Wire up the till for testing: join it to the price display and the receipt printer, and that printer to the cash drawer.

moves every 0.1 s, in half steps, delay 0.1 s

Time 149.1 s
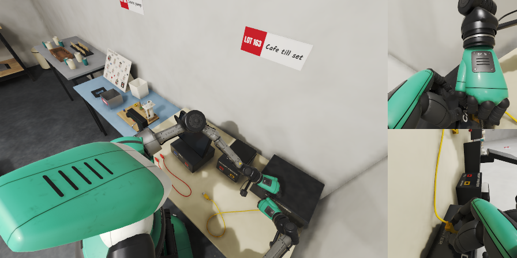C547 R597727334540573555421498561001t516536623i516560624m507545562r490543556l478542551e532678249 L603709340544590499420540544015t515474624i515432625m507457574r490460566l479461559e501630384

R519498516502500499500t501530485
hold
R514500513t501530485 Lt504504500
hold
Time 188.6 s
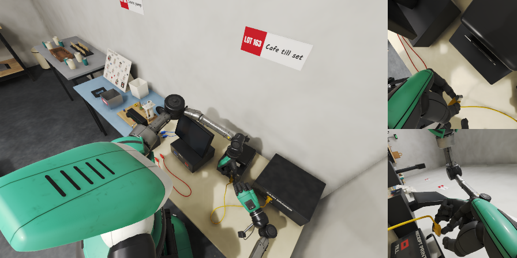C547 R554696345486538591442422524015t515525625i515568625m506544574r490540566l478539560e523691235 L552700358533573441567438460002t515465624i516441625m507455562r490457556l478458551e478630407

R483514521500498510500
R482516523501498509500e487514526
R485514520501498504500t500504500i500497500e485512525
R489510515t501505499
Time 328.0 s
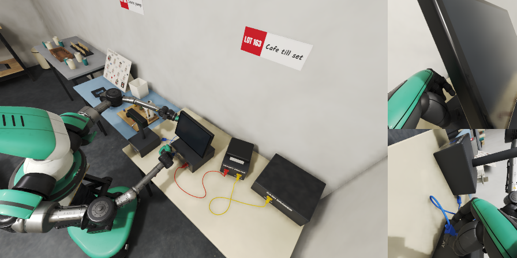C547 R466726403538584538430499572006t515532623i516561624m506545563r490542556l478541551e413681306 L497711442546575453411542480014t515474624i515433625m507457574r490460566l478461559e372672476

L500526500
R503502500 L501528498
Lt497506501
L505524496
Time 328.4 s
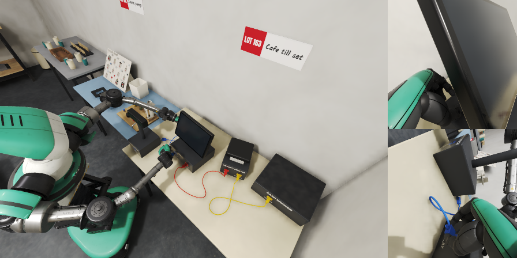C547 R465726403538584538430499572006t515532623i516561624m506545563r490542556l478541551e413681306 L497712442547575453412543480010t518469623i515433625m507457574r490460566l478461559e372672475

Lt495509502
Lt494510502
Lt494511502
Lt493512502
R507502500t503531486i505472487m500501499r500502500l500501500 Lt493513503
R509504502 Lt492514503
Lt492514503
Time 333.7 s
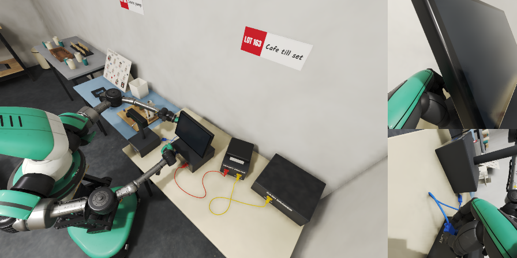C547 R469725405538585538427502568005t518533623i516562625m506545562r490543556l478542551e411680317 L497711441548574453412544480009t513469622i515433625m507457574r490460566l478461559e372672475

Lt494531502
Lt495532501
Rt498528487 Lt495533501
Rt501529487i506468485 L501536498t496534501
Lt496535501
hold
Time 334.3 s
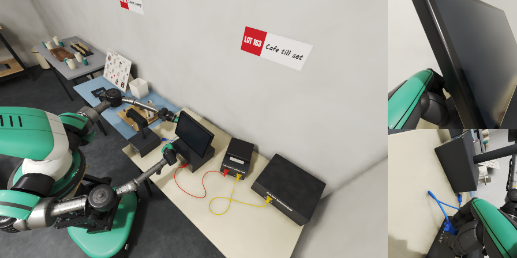C547 R469725406537585538427502568005t519534623i516563625m506545562r490543556l478542551e411680318 L497711441548574453413544480009t514469623i515433625m507457574r490460566l478461559e372672476

R510506503 Lt497536501
R507504498 Lt497537501
R505504496
R504504495 Lt497538500
R502504494
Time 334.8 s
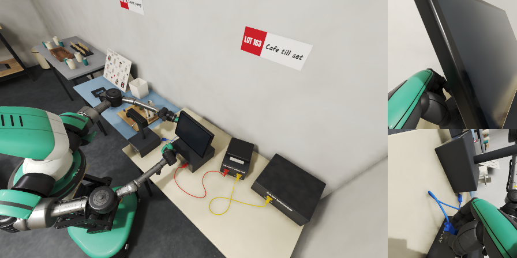C547 R469726406538585538427502568005t519534623i515563625m506545562r490543556l478542551e411680316 L497711442548574453413544480011t515470623i515433625m507457574r490460566l478461559e372672476

hold
R502504494500500500500
R502504497 Lt495536500
Lt495535500
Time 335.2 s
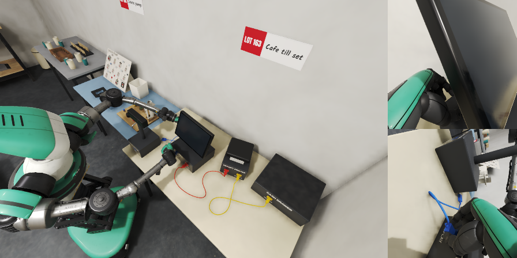C547 R469726405538584538427503568005t517534623i515563625m506545562r490543556l478542551e412680314 L497711442548574453413544480011t516471623i515433625m507457574r490460566l478461559e372672476

hold
Lt496534500
Lt496534501
Lt496533501
hold
Lt496532501
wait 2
Lt497532501
hold
R503502500
hold
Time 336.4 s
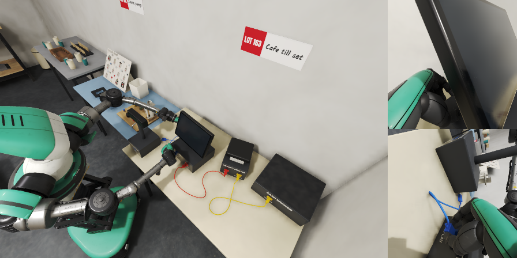C547 R469726405538584538427503568005t517534623i515563625m506545562r490543556l478542551e412680314 L497712442548574453412544480011t516470622i515433625m507457574r490460566l478461559e372672476

Lt496531502
hold
Rt502524490i505474488
Rt501510497i502489497 Lt497530502
Rt500499500i500501500
Rt500499500i500501500
Rt500498500i500501500
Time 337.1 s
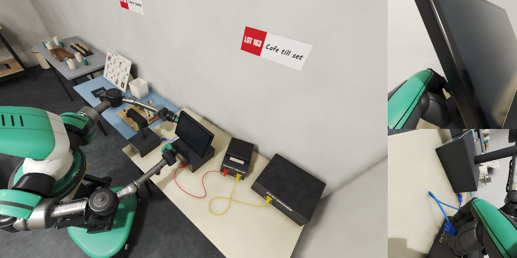C547 R469726405538584538427503568008t517532623i515565625m506545562r490543556l478542551e412680315 L497712442548574453412544480011t516470622i515433625m507457574r490460566l478461559e372672476

Rt500498500i500501500
Rt500497500i500503500 Lt497530502
hold
R503500500t500497500m500500501r500499501l500500501 Lt497529502
R501494496t499494501i500503500m500499505r500498503l501498503 L499526494
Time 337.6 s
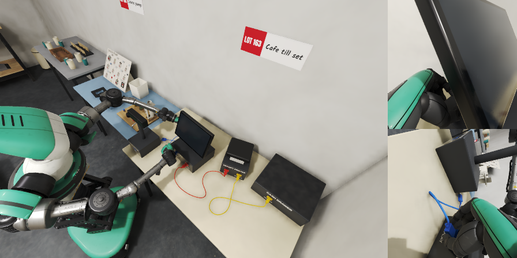C547 R469726405538584538427503568012t517529623i515568625m506545562r490543556l478542551e412680315 L497712442548574453412544480010t516470621i515433625m507457574r490460566l478461559e372672476

R496486492m500498507r500496505l500499503 L501520496
R491474486t498496501m500498507r500498506l501498505 L503508500
R485464484i500501500m500499507e508482459 L502496501t497527502
R485466486t499499500m500500502r500501503l500500503e508476466 L500484500t498523502
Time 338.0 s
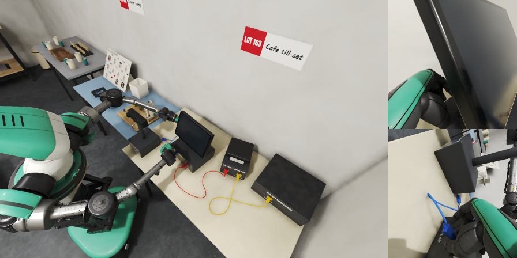C547 R468723403538584537427503569018t516524624i515571625m507543569r490540561l478540555e413679310 L498711442547575453412543480015t516474622i515433625m507457574r490460566l478461559e373672475

R489476492m500500502r500500502l500500502e504480478 L497476500t497516501
R494488495m500501502r500500502e503490490 L498478503t498506500
Rm500500502r500500502e500496497 L499480502t500491501
Rl501500501 L500490500t502482500
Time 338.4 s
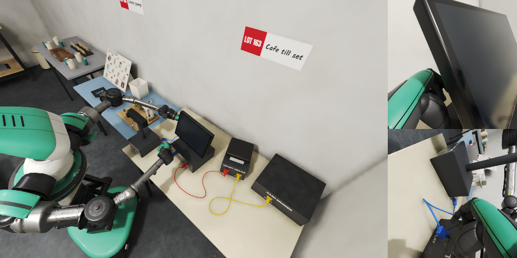C547 R466717401538584537427503569019t515523624i515571625m507543573r490540565l478539558e414675305 L498707442546575453411542480035t513495624i515433625m507457574r490460566l478461559e372671476

Rr500500501 Lt502482500
hold
Lt500494500
hold
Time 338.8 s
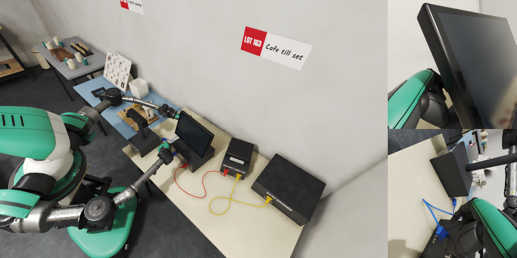C547 R465717401538585537427503569019t515523624i515571625m507543574r490540566l479539559e414675305 L498705442546575453412542480018t515478625i515433625m507457574r490460566l478461559e372671476

hold
hold
R497498500
hold
hold
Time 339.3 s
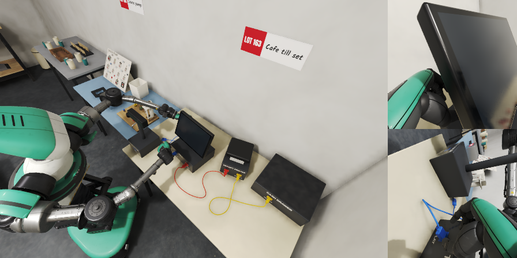C547 R465717401538585537427503568019t515523624i515571625m507543574r490540566l479539559e414675305 L498705442546575453412542480015t515474625i515433625m507457574r490460566l478461559e372671476

R498500499
hold
L500498500t500504500i500496500
L500488507498498499500
L500474517493496500500
L497460530486494502500
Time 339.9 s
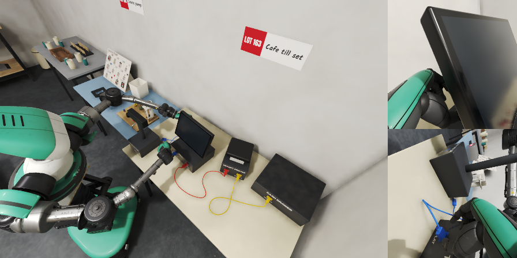C547 R465717401538585537427503569019t515523624i515571625m507543574r490540566l479539559e414675304 L498704443547575453412542479019t515477625i516429625m507457574r490460566l478461559e372670476

L496452542476490505500
L490450550463486512500
L487454550453484520500
L485466544442480527500
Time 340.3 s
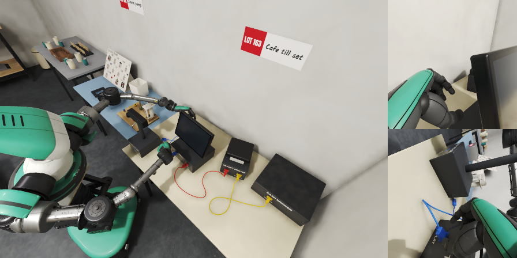C547 R465717401538585537427503569019t515523624i515571625m507543574r490540566l479539559e414675304 L497695450547568444412534467020t515478625i516429625m507457574r490460566l478461559e369670477

L483482532438478533500
L482492521435480537500
L485498514434480538500
L487504508436478539500
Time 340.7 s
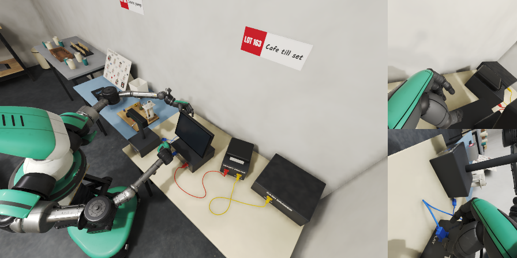C547 R465717401538585537427503569019t515523624i515571625m507543574r490540566l479539559e414675304 L492689457544545422417487446020t515478625i516429625m507457574r490460566l478461559e366669478

L488506506438476543500
L489506504439476545500
L489508502439476545500
L488510503441474546500
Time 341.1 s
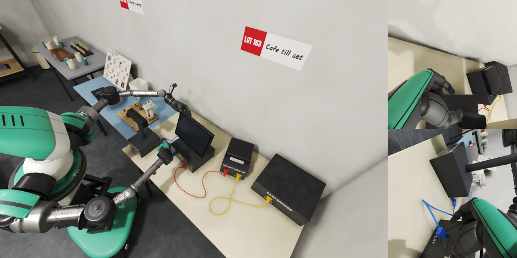C547 R465717401538585537427503569019t515523624i515571625m507543574r490540566l479539559e414675304 L490690458549520415438439451020t515478625i516429625m507457574r490460566l478461559e366669478

L486512502444474548500
L487512500446472549500
L486514499447472550500e503490500
L484516498451470553500
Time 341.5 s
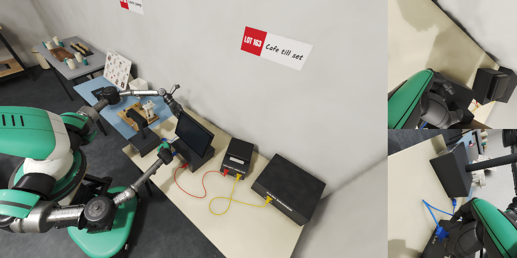C547 R465717401538585537427503569019t515523624i515571625m507543574r490540566l479539559e414675304 L488691459560505420469409471020t515478625i516429625m507457574r490460566l478461559e367669478

L483514500452470554500
L480516497454470558500
L477516498457468558500
L475514496460466560500
